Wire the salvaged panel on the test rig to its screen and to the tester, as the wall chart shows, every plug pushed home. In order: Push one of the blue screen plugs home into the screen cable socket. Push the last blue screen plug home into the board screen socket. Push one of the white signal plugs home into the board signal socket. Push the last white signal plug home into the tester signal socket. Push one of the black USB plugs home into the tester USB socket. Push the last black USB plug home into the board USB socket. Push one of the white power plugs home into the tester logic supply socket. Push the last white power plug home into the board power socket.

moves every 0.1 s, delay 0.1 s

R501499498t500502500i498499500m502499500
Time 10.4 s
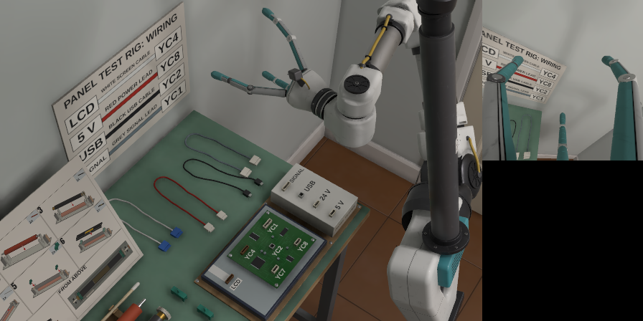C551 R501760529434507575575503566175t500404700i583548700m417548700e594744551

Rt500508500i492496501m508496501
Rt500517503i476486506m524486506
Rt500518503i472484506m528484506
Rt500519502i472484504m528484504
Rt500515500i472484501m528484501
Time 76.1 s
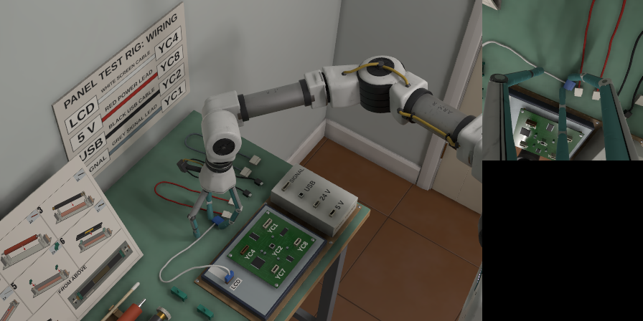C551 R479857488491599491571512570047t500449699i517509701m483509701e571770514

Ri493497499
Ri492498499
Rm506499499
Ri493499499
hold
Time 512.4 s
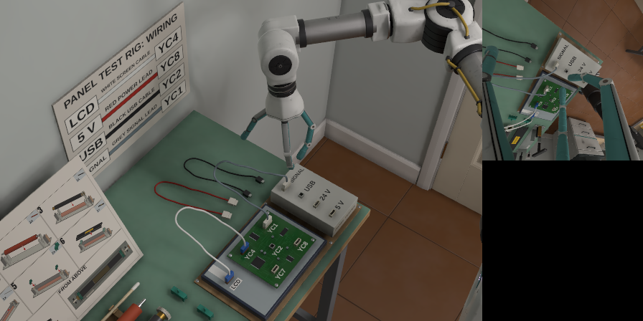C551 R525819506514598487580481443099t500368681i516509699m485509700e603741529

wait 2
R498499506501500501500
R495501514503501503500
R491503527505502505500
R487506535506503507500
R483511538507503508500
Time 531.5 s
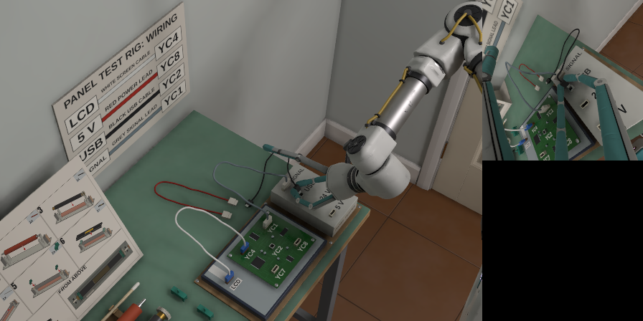C551 R530841502446572543564568465090t500368681i511502699m490501699e619749533

R501496498490500486500
R500496499488500484500
R499496499486500482500
R498496499486500482500e501486499
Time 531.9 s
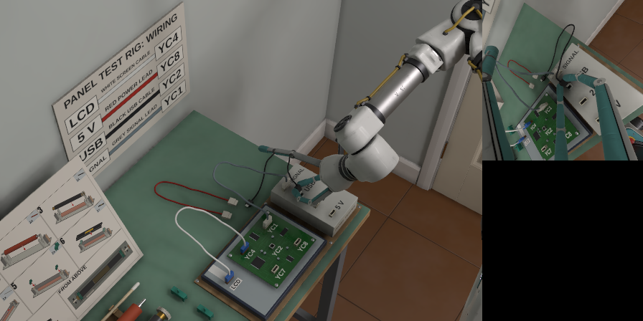C551 R531842501459585534574553458090t500368681i511501699m490501699e620745533

R497495499489500487500e500490499
hold
R499497499
hold
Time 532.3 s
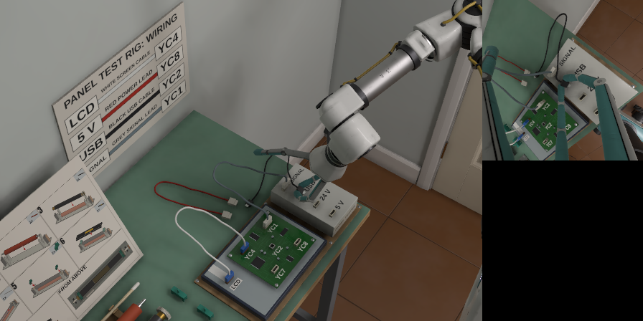C551 R531841501469592525579540453090t500368681i511501699m490502700e619742532

hold
hold
hold
hold
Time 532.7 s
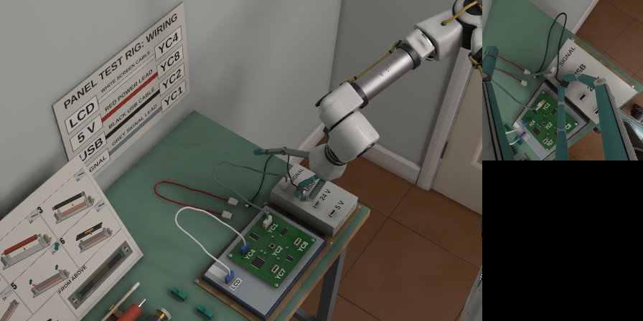C551 R531841501469592525579540453090t500368681i511501699m490502700e619742532

hold
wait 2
R501498498502504504500
R501498498503508508500
R501498498505512512500
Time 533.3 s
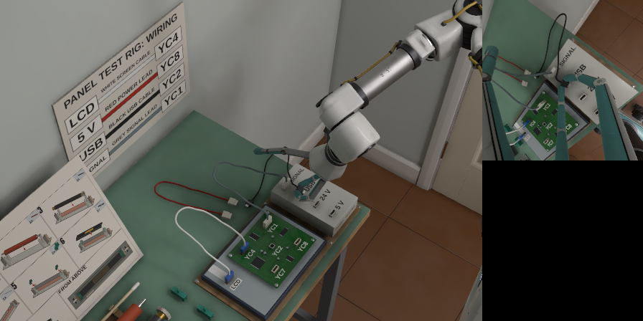C551 R530841501467590527576543451090t500368681i511501699m490503700e619742532

R501498498506514515500
R500499498509511518500
R500501498511507519500
R500502498514503520500
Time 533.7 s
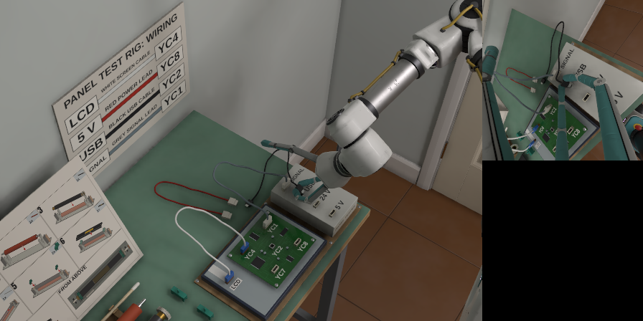C551 R530841502456581539561559447090t500368681i511501699m490504700e618746532

R500503498514501519500e491519500
R500504498511500516500
R499504498508500511500
R500504498
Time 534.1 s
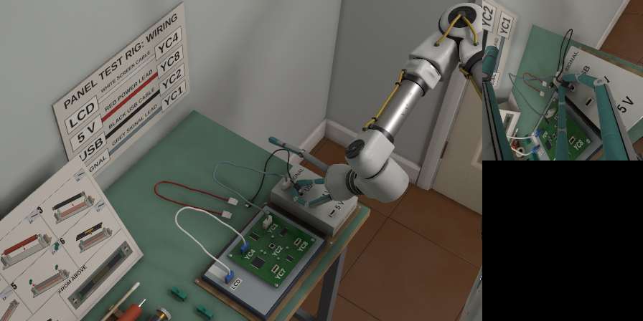C551 R529841503443566549549575455090t500368681i511501699m490504700e614751532

R501504497
R502503497
R504501496500500500500
R504499496499500499500
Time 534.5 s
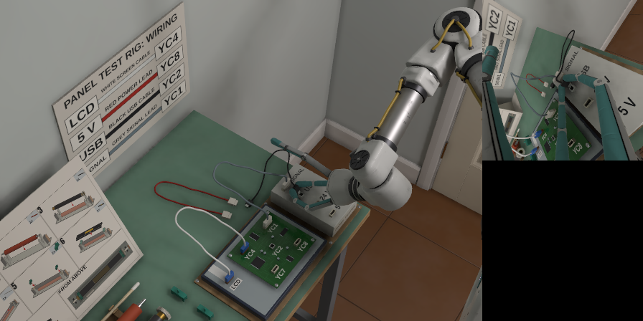C551 R529842502442564550547577457090t500368681i511501699m490504700e613753532

R505498495498500497500
R504497496495500494500e510490501
R504496496493500490500e511484502
R502495498490500486500
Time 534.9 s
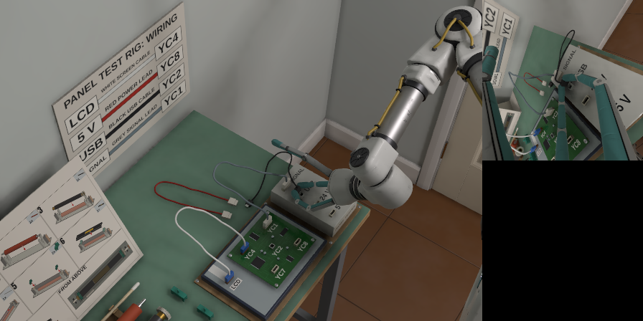C551 R530842501445569548551572454090t500368681i511499699m490504700e614751532

R500494499488500484500
R498494500486500482500
R497494500486500482500
R497494500485500481500
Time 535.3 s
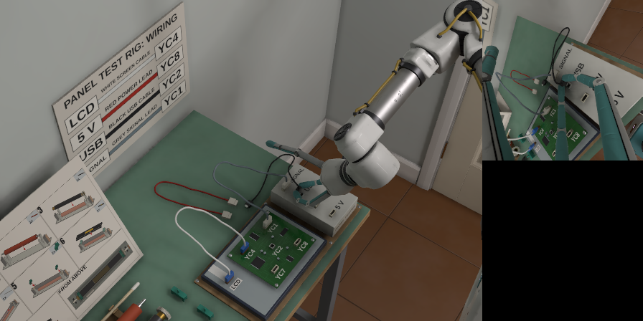C551 R531842501459583537562555445090t500368681i510499698m489503700e617745532

R497494500486500482500e501489499
R497495499489500487500e500492499
hold
R500498498
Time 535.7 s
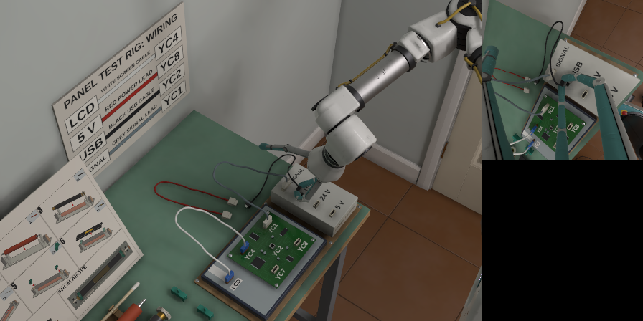C551 R531842501473593526570537439090t500368681i510497698m489504700e616742532

hold
hold
hold
hold
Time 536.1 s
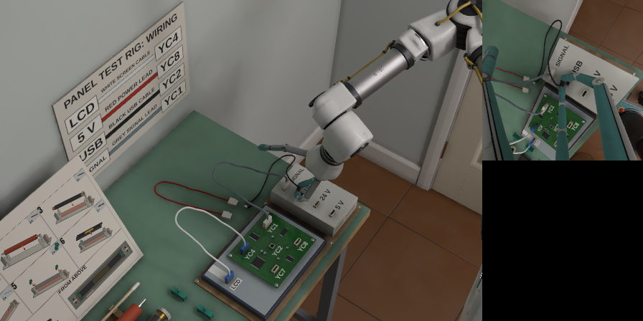C551 R531842501474593525570536438090t500368681i510497698m490505700e616742532

hold
hold
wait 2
R501498500495503499500
R500498501490507498500
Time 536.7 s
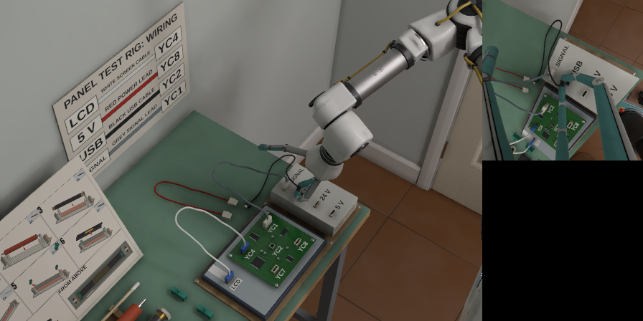C551 R531842501474593525570536438090t500368681i510497698m490505700e616742532

R499498502486510496500
R498498502484512495500
R498498502483512493500
R498498503482512491500
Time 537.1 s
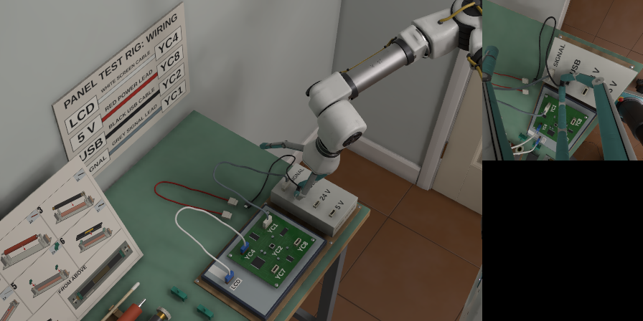C551 R531842501479597514564524427090t500368681i509496698m490505700e619744532

R498498503483510490500
R497498502484509488500
R497498502485506486500
R496498502486503484500
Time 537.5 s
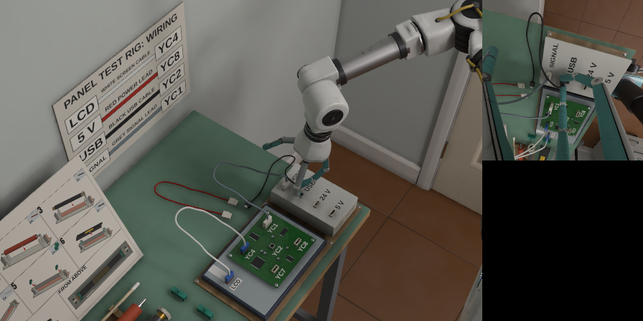C551 R531842502491600497557503418090t500368681i507493696m491508700e617745532

R496499502487501483500
R495500502487500484500e470506495
R497500500491500488500
hold
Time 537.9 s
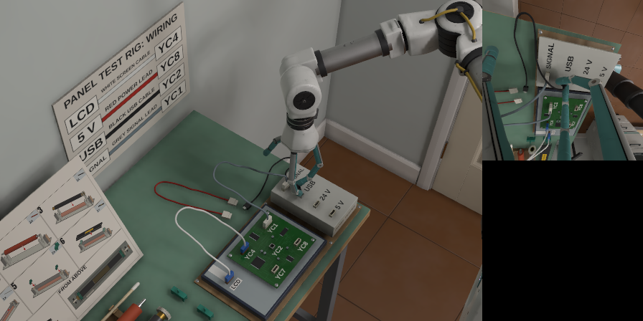C551 R530842502508598482554481418090t500368681i499490693m495511700e608747531

R500498498498500497500
hold
hold
hold
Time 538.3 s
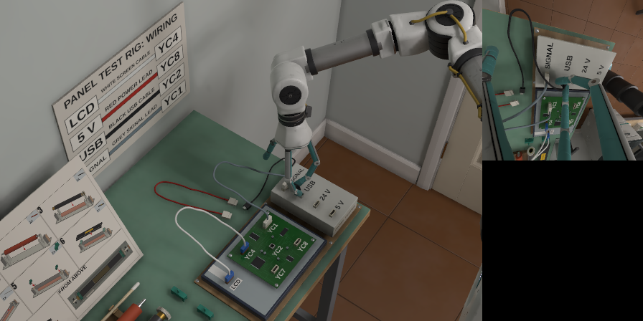C551 R530842502512597479553476419091t500368681i499489692m494511700e606747531

hold
hold
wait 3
R500499499
R499499500
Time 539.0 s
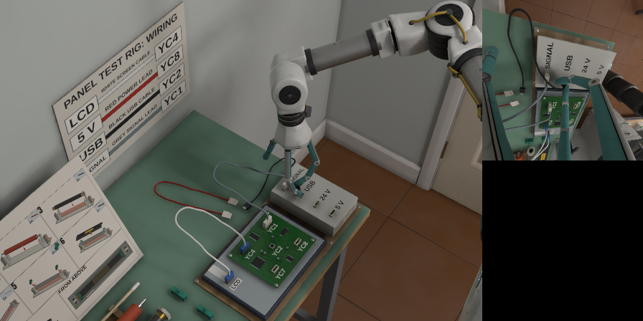C551 R530842502512597479553476419091t500368681i499489692m494511700e606747531

hold
R498498500
hold
hold
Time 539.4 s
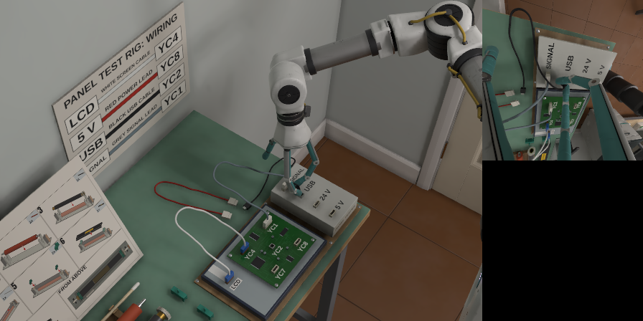C551 R530842502512597479553476419091t500368681i499490693m495512700e606747531

R500499499
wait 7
R500497499
R499495500
hold
R499496500
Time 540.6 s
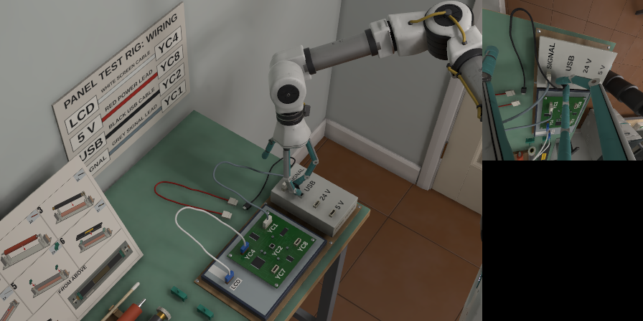C551 R529841502512597479553476419091t500368681i499490693m495512700e606747531

hold
hold
hold
Ri509505506m499488499
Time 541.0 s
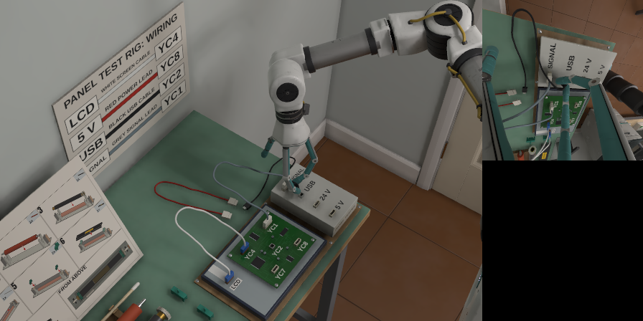C551 R529841503512597479553476419091t500368681i499490693m495512700e606747530

Ri513507507m499480498
Ri515509508m501475497
Ri512514507m505473494
Ri504511504m508489496
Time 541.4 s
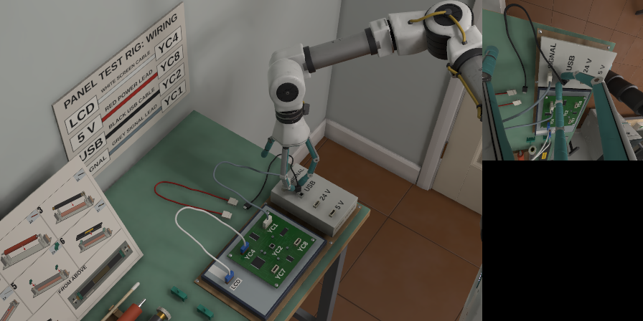C551 R529841503512597479553476419095t500368681i515499702m494487697e605747531

Ri495503499m502509501
Ri490499497m499518504
Ri491498496m497516503
Ri495499498m497509502
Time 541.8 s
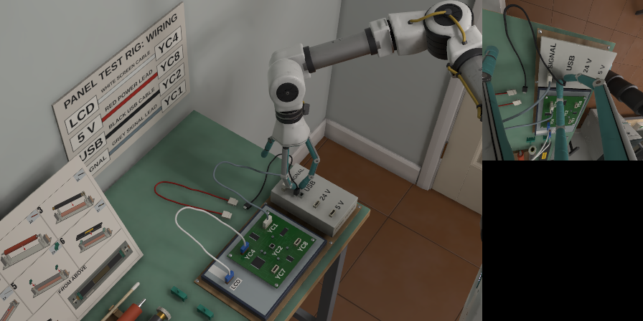C551 R529841503512597479553476419084t500368681i508502700m496499699e605747530

Rm497509501
Rm497511502
Ri499500500m497510502
hold
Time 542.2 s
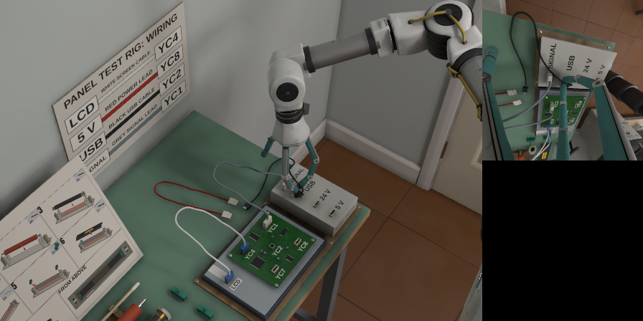C551 R529841503512597479553476419088t500368681i507502699m493509700e605747531

Rm500498500
Rm502490499
Rm505483497
Rm507480495
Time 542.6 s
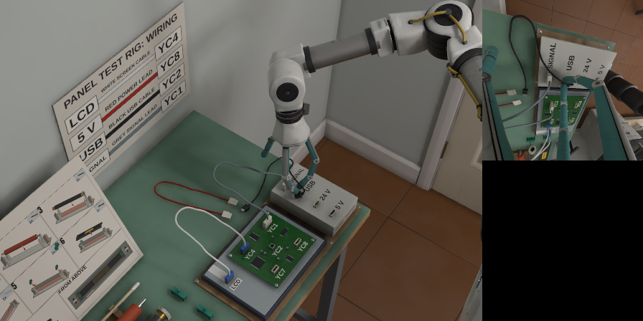C551 R529841503512597479553476419084t500368681i506502699m493502700e605747530

Rm504492497
Rm500505500
Ri499501500m497511502
Rm497509502
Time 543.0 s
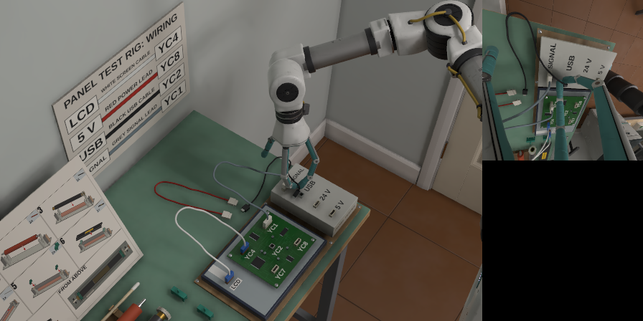C551 R529841503512597479553476419083t500368681i506503700m496498698e605747531

hold
hold
Rm500504502
Rm500505502
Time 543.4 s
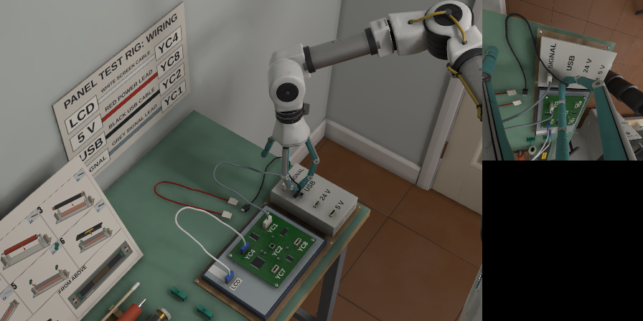C551 R529841503512597479553476419084t500368681i506503700m494502699e605747531

Rm500506502
hold
hold
Rm500504500
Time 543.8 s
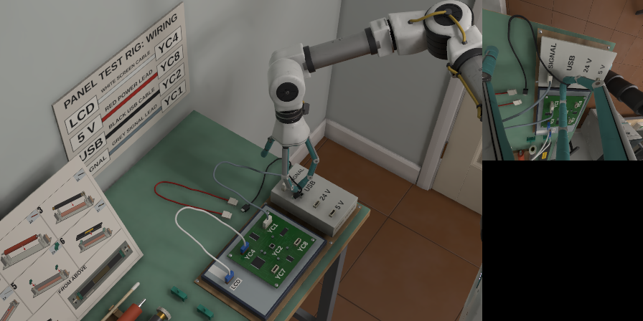C551 R529841503512597479553476419085t500368681i506504700m494505700e605747531

Rm500502499
Rm501501498
Rm501498498
Rm502497499
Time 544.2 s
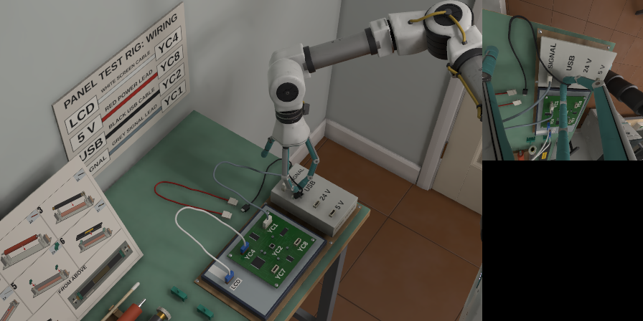C551 R529841503512597479553476419085t500368681i506503700m494505699e605747531

Rm502495500
Rm501498501
Rm500500501
hold
